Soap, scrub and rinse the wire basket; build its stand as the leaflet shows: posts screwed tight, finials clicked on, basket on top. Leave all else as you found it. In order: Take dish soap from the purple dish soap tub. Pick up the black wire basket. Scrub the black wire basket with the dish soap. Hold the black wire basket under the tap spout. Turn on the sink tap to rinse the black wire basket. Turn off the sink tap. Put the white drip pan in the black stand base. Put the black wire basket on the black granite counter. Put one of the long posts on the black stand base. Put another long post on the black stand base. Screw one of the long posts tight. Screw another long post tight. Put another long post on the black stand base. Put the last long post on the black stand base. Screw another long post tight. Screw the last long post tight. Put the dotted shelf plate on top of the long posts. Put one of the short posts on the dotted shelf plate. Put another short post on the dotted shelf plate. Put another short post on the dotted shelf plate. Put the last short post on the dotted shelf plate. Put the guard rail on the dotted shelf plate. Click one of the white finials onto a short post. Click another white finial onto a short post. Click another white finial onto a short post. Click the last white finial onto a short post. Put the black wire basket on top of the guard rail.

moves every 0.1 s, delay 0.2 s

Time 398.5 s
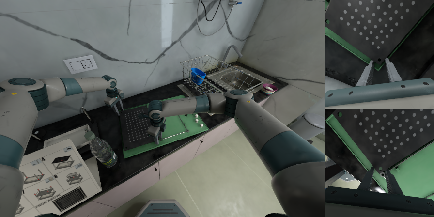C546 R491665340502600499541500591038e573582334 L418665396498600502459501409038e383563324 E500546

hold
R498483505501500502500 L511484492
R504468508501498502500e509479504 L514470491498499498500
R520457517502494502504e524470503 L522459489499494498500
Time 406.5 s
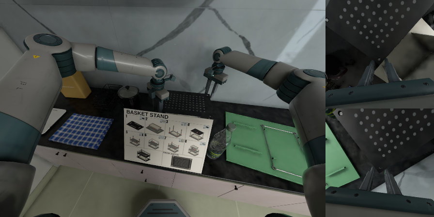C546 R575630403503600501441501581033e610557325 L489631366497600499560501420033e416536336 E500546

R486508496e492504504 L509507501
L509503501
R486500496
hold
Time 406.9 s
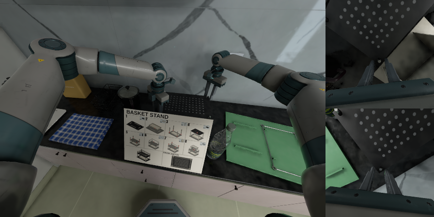C546 R575634403503600501441501581033e610558325 L489634366497600499560501420033e416539337 E500546

L509499502
hold
R486498496499499503537 L509499502501501496537
hold
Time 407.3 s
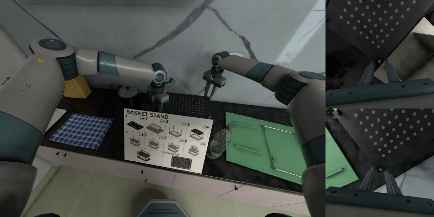C546 R575634403503600501441501581033e610558325 L489634366497600499560501420033e416539337 E500546

L508499501
R499498498
R500498498
hold
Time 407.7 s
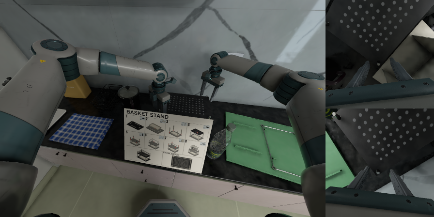C546 R572634402500600500440500580070e609558325 L492634367500600500560500420070e417539337 E500546

hold
hold
R499496499 L499497499
R499483499500501500500 L499486499
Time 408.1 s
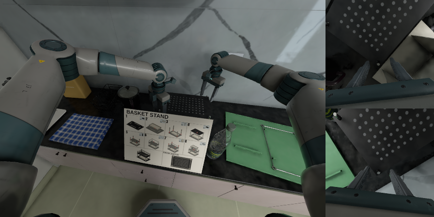C546 R572634402500600500440500580070e609558325 L492634367500600500559500420070e416539337 E500546

R499469498500502500500 L501474500500499500500e502484498
R499459498500509500500 L511467504500494500500e514482500
R499458498500516500500 L523467509500488500500
R499465496500521500500 L534473514500483500500
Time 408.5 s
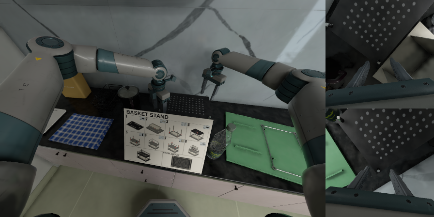C546 R572627402500600500443500582070e610555325 L493628367500600500561500421070e417535336 E500546

R499474494500523500500 L540480517500480500500
R500483489500524500500 L542486519500479500500
R500488485500524500500 L541488518501480500500
R500491481500525500500 L534490515501483500500
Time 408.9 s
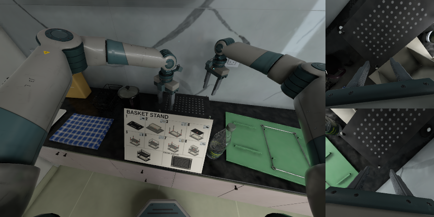C546 R572617400500600500468500595070e611551324 L506620374500600499578500437070e429533337 E500546

R500493479500524500500 L526491511501486500500
R499494478500524500500e511496492 L515494506e522502500
R500494478500524500500 Le512499499
R499494478499524500500
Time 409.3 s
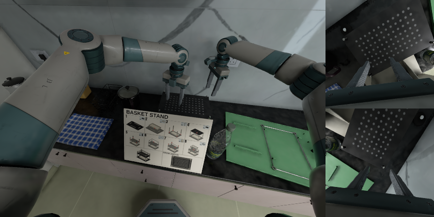C546 R572615395500600501492499600070e616550321 L514618378499600500586500449070e441533338 E500546

R500495478499525500500
R500495478499524500500
R501495478500524500500
R500495478500524500500
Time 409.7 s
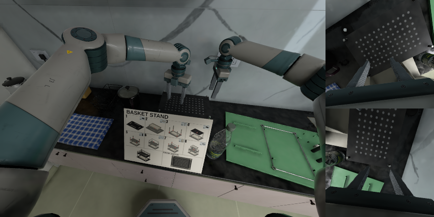C546 R573614388500600500520500598070e621548317 L515618378500600500586500450070e442532338 E500546

R500495477500524500500
R500494478499524500500
R500494478499524500500
R500494478499525500500e509497492
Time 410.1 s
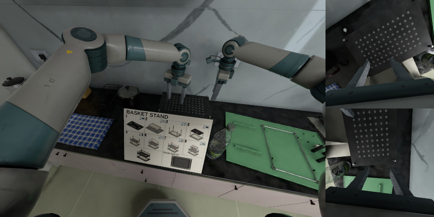C546 R573613381500600501546499589070e625548314 L515618378500600500586500450070e442532338 E500546

R500495478500525500500e509497492
R500495478500524500500e510495490
R500495478500524500500e509497491
R500495478500524500500
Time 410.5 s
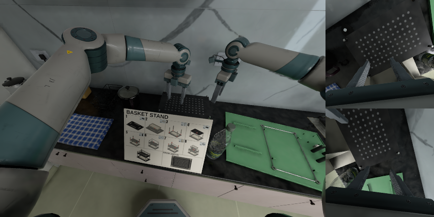C546 R573611374500600501569499572070e629547310 L515618378500600500586500450070e442532338 E500546

R500494478500524500500
R500495477499524500500
R500495477499524500500
R500495478499524500500
